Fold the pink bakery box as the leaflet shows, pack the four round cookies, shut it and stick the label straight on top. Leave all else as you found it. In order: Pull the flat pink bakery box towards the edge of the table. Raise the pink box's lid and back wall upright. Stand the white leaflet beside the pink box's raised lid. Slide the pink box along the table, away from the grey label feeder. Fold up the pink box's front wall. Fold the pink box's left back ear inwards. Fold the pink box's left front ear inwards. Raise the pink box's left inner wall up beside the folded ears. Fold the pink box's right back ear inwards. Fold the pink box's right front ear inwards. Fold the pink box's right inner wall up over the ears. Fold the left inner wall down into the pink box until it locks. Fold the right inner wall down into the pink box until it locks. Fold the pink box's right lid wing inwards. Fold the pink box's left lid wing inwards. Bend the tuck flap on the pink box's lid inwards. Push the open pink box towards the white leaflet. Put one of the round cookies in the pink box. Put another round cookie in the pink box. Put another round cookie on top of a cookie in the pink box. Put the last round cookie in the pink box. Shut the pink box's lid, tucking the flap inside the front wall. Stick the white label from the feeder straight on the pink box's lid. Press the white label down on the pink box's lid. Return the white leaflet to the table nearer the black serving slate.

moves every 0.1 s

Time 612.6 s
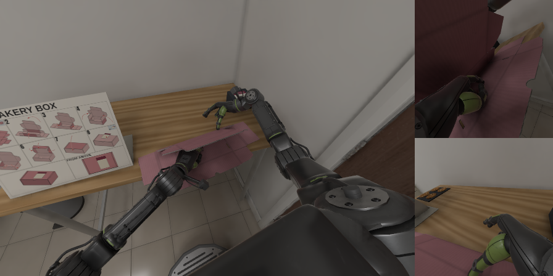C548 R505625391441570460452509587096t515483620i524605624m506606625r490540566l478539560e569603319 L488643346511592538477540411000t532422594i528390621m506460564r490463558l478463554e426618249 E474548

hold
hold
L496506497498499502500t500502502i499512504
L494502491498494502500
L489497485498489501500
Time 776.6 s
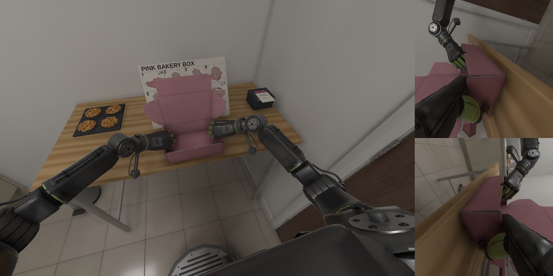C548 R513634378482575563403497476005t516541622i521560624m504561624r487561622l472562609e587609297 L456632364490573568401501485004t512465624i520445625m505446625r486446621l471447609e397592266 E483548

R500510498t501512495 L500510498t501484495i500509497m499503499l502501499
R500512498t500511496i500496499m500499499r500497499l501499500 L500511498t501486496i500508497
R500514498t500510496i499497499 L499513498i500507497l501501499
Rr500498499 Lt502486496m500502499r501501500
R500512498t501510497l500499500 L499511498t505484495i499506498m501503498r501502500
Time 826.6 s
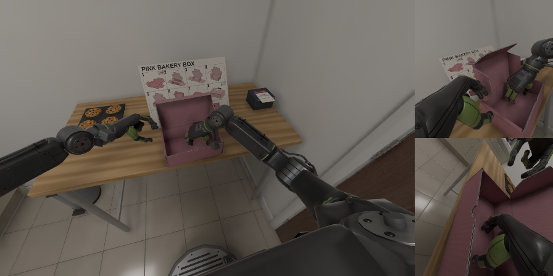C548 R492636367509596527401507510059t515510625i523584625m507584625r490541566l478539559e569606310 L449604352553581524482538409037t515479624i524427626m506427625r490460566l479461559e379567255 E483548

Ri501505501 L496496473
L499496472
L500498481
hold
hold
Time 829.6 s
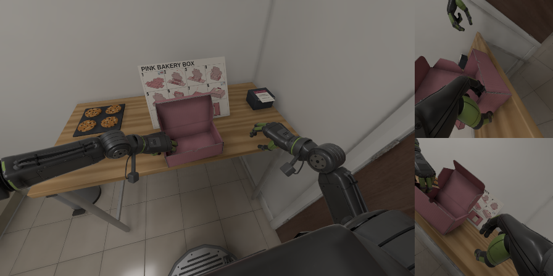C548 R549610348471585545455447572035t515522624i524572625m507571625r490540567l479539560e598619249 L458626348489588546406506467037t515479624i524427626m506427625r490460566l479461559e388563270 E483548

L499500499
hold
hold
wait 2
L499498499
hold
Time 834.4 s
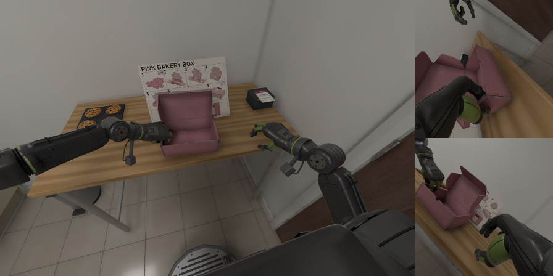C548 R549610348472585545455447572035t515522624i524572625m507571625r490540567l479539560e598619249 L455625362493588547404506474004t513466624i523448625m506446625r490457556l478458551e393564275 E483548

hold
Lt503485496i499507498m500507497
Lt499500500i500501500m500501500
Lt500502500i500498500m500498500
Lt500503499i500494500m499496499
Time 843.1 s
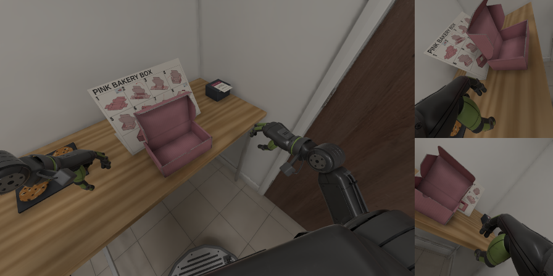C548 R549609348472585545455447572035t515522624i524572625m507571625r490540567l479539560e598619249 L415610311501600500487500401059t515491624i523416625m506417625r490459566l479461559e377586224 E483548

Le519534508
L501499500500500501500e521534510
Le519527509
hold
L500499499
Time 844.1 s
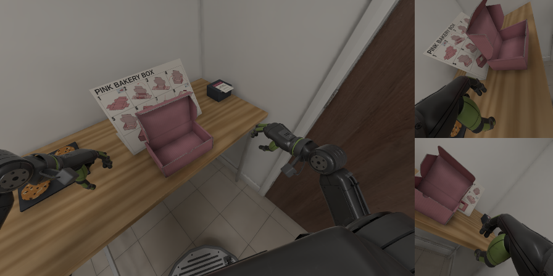C547 R551610347473585546456447573035t515522624i524572625m507571625r490540567l479539560e598619247 L417610313500600500485500401059t515491624i523416625m506417625r490459566l479461559e386600230 E485547

E568488
E595484
E606482
E596484
E566489
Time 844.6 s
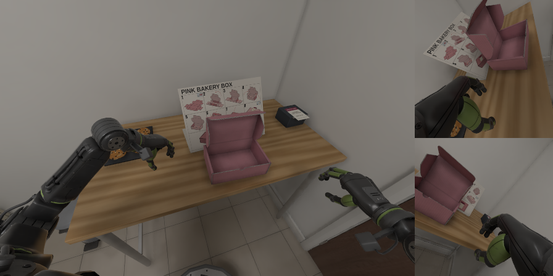C543 R599611310497585553495447585035t515522624i524572625m507571625r490540567l479539560e594620200 L465611343500600500441500420059t515491624i523416625m506417625r490459566l479461559e398602284 E512543

hold
hold
hold
hold
hold
hold
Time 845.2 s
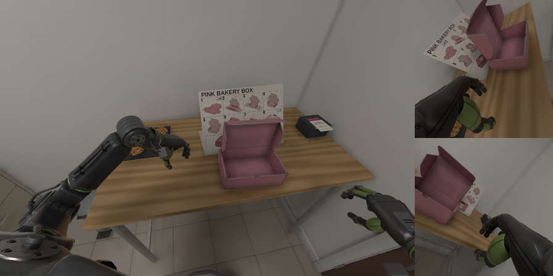C542 R605611302501585553502447585035t515522624i524572625m507571625r490540567l479539560e592621193 L474612345500600500434500424059t515491624i523416625m506417625r490459566l479461559e403602292 E517542

L486503517
L473508535500499500500
L467510541500498500500
L467509541
L467508541501499500500e502497506
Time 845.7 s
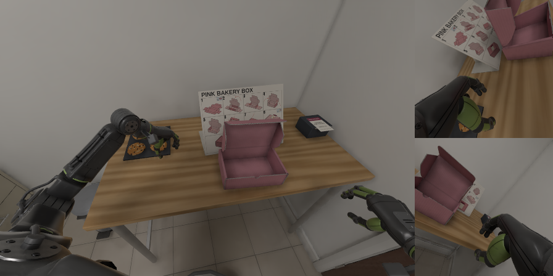C542 R605611302501585553502447585035t515522624i524572625m507571625r490540567l479539560e592620193 L459616364500600499436500424059t515491624i523416625m506417625r490459566l479461559e400599292 E517542

L468508541501498500500
L468509540
L468509540
L468509540501499501500
L469509540501498501500
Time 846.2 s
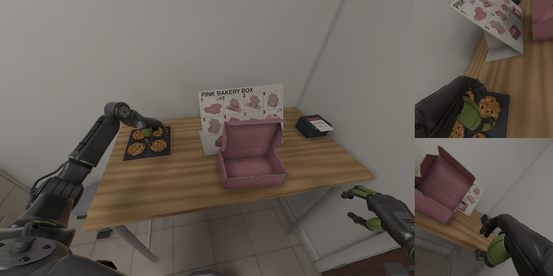C542 R605611302501585553502447585035t515522624i524572625m507571625r490540567l479539560e592620193 L441622386500600500437500422059t515491624i523416625m506417625r490459566l479461559e404596299 E517542

L473511535
L478514528501499500500
L485518518
L491520510501499501500
L496513504
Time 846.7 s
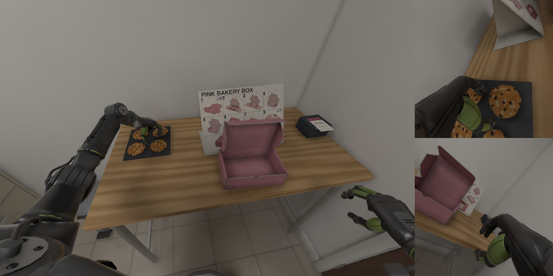C542 R605611302501585553502447585035t515522624i524572625m507571625r490540567l479539560e592620192 L432631398500600500439500421059t515491624i523416625m506417625r490459566l479461559e411593306 E517542

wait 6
L501498499
hold
hold
hold
L500504500500502500500
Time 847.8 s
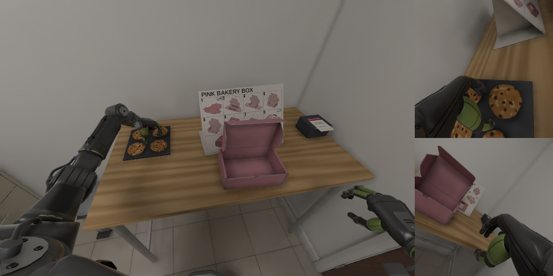C542 R605611302501585553502447585035t515522624i524572625m507571625r490540567l479539560e592620192 L432631398500600500439500421059t515491624i523416625m506417625r490459566l479461559e411594307 E517542

L499509501500504500500
L499510500
L501508499
L505504495500499500500
L509501490500498500500t500499501
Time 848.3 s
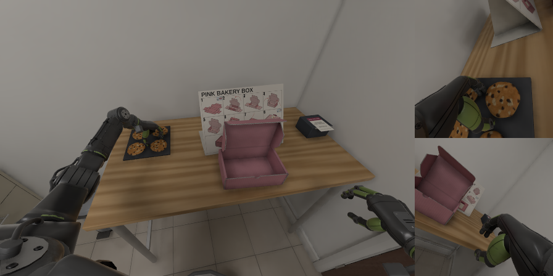C542 R605611302501585553502447585035t515522624i524572625m507571625r490540567l479539560e592620192 L433636398500600500436500423059t515491624i523416625m506417625r490459566l479461559e412595307 E517542

L513499486500497500500i500501500
L515499484500497500500
L516499483500497500500
L516499484500496500500
L514499486500497500500
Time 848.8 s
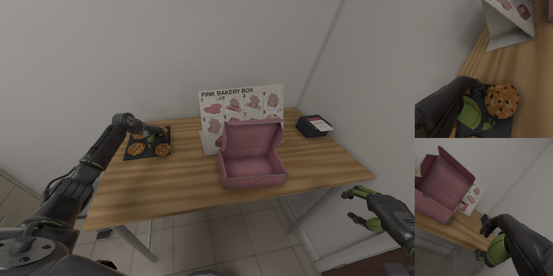C542 R605611302501585553502447585035t515522624i524572625m507571625r490540567l479539560e592620193 L440636390500600500441500419059t515490625i523416625m506417625r490459566l479461559e409600300 E517542

L511499489500498500500
L507499494
hold
hold
L500499499
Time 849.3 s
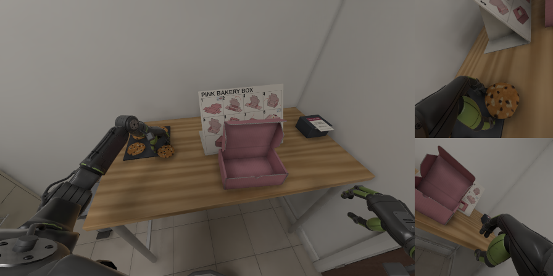C542 R605611302501585553502447585035t515522624i524572625m507571625r490540567l479539560e592620193 L443636388500600500443500418058t515490625i523417625m506417625r490459566l479461559e408601298 E517542

hold
Li501500500
L499500499
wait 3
L501496498t500508499i500491500m501492500
L502492497t500520499i499477499m501477500
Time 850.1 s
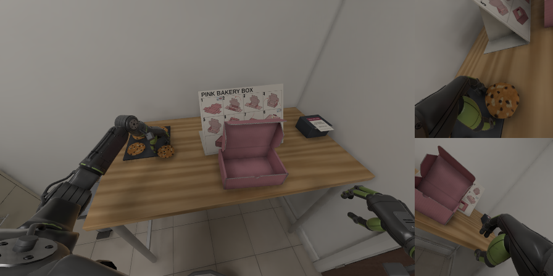C542 R605611302501585553502447585035t515522624i524572625m507571625r490540567l479539560e592620192 L444635387500600500443500418067t515493624i524412626m506412625r490459566l479461559e408601298 E517542

L503492497t500519499i499481499m500481500
L504495496t500512499i499491499m500489500
L505498494t500503500m500499500
L506499494m500501500
L507499493
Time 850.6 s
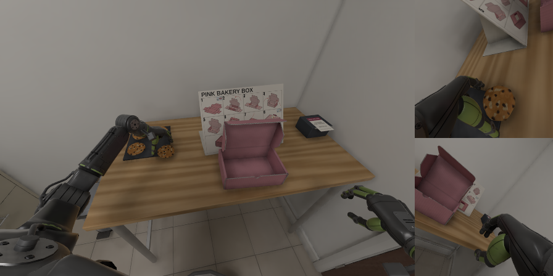C542 R605611302501585553502447585035t515522624i524572625m507571625r490540567l479539560e592620193 L446634385500600501443500418096t515510624i523397625m506397625r490459566l479461559e407601297 E517542

L508499492
L508501492
L508502492
L506501494
hold
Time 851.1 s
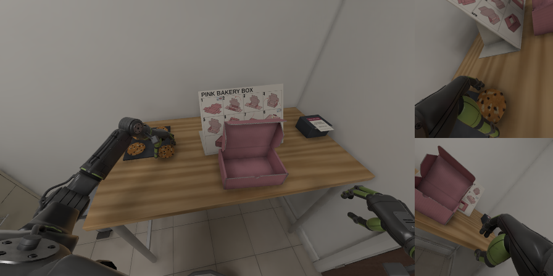C542 R605611302501585553502447585035t515522624i524572625m507571625r490540567l479539560e592620193 L450635382500600500443500418096t515509624i523397625m506397625r490459566l479461559e407603295 E517542

hold
hold
L502502497t500493500i500507500m500505500
L504505494
L503506495t500494500i500506500m500505500
L501505498t500494500i500506500m500505500
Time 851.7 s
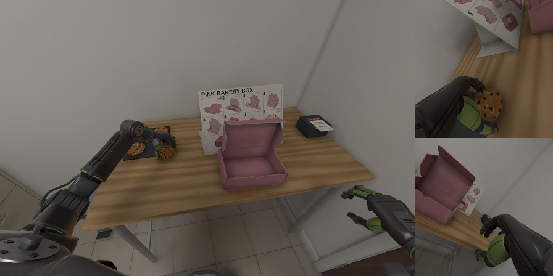C542 R605611302501585553502447585035t515522624i524572625m507571625r490540567l479539560e592620193 L451637381500600501443500418084t515502624i523404625m506402625r490459566l479461559e407604294 E517542

L500504499t500493500i500506500m500505500
Lt500498500i500506500m500501500
Lt500495501i500502501m500501501
Lt500491501i500503501m500504500r500500498l500499498
L500498499t501488501i500504501r500500497l500500497
L500495499i500505500m500505500
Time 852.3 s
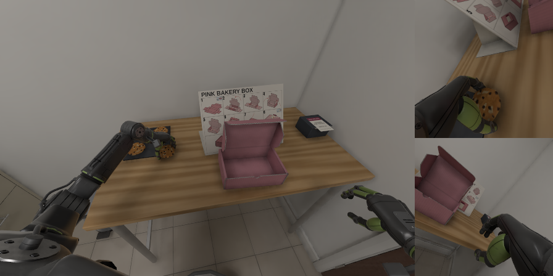C542 R605611302501585553502447585035t515522624i524572625m507571625r490540567l479539560e592620193 L451638381500600501443500418079t515499624i523407625m506405625r490459564l479461558e407604294 E517542

L500489500i500506500r500500497l501500497
L500483500r500500497
L500476499l501499498
L500473499r500500497l500500498
L500481499
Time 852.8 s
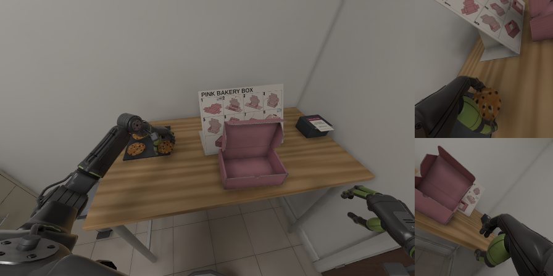C542 R605611302501585553502447585035t515522624i524572625m507571625r490540567l479539560e592620193 L451628381500600501443500418078t515499624i524408625m507405625r491459560l479460554e406601296 E517542

Lr499499497l500500498
hold
hold
L514486487500498500500r500499498l500499499
L529474474501497500500
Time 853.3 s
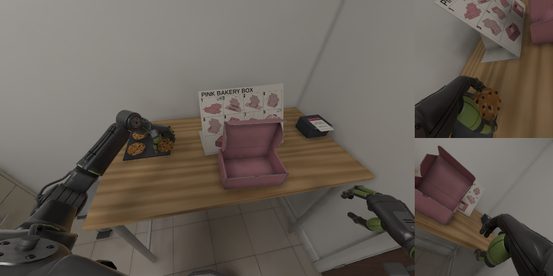C542 R605611302501585553502447585035t515522624i524572625m507571625r490540567l479539560e592620192 L453625379500600500444500417078t515499624i524408625m507405625r490459557l479460552e406601296 E517542

L535473467501497500500
L536478466501497500500
L537484466501497500500r500499499l500499499
L538490465501497499500
L539495463501497499500
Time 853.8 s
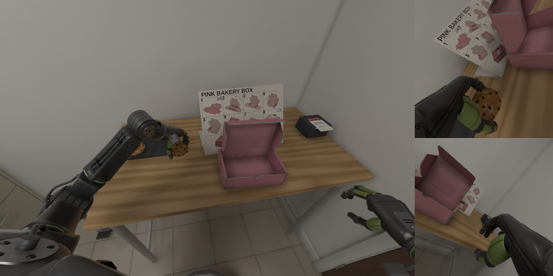C542 R605611302501585553502447585035t515522624i524572625m507571625r490540567l479539560e592620193 L473615361500600503449503414078t515499624i524408625m507405625r490457556l478459551e409604296 E517542

L540497463501497500500
L540496463501497500500
L539496463501497500500
L539497463501497500500
L540497465501497500500
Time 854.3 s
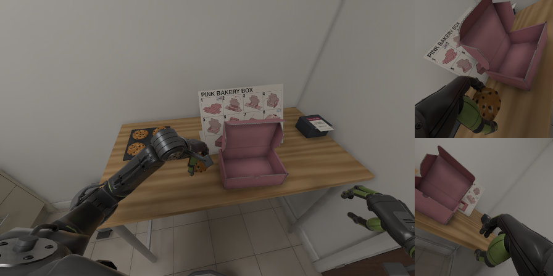C542 R605611302501585553502447585035t515522624i524572625m507571625r490540567l479539560e592620193 L495613341500600506455505411078t515499624i524408625m507405625r490457555l478458550e424611299 E517542

L541497471501497500500
L543497479501497500500
L545497490501497500500
L547496501501497500500
L547496510501497500500e539483519
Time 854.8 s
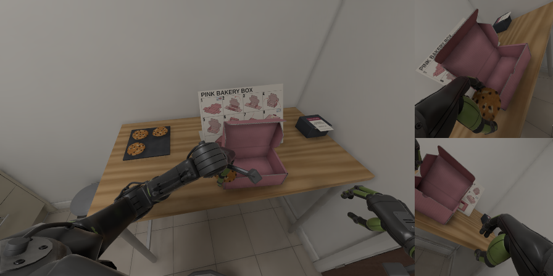C542 R605611302501585553502447585035t515522624i524572625m507571625r490540567l479539560e591621193 L519612333500600508460507408078t515499624i524408625m507405625r490457555l478458550e450613304 E517542

L544498517501497500500e528472526
L535503525501497500500e516470525
L525509530501497499500e507474520
L513518530499497499500e499483512
L504526527497498499500e495496503
